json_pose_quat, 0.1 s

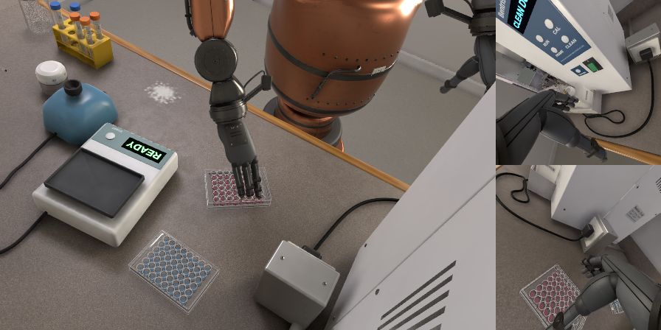R 481 -386 73, -4 17 -98, 100 6 -3, 81, tips 14 -25 97, 19 97 101, 3 86 105, -11 85 102. L 547 -65 267, 0 0 -100, -100 0 0, 81, tips 13 10 103, 18 -89 104, 3 -89 105, -11 -90 102. Camera 890 -562 630, -59 25 -77, 24 96 13
{"right": {"position": [0.481, -0.386, 0.073], "rotation": [0.075, -0.684, -0.724, -0.049], "gripper": 0.081, "thumb": [0.014, -0.025, 0.097], "index": [0.019, 0.097, 0.101], "middle": [0.003, 0.086, 0.105], "ring": [-0.011, 0.085, 0.102]}, "left": {"position": [0.547, -0.065, 0.267], "rotation": [0.000, -0.707, 0.707, 0.000], "gripper": 0.081, "thumb": [0.013, 0.010, 0.103], "index": [0.018, -0.089, 0.104], "middle": [0.003, -0.089, 0.105], "ring": [-0.011, -0.090, 0.102]}}

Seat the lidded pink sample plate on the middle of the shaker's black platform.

{"right": {"position": [0.483, -0.387, 0.059], "rotation": [0.073, -0.685, -0.723, -0.049], "thumb": [0.014, -0.026, 0.096], "index": [0.019, 0.098, 0.100]}}
